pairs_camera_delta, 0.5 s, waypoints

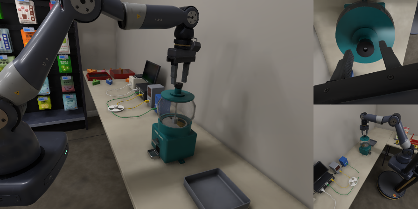R 88 -96 710, -6 92 39, -76 21 -61, 51. Camera 518, 5 -92 -39

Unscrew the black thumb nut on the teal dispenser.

position x=+0 y=+14 z=+6 rotation rx=+0.0 ry=+0.0 rz=+0.0
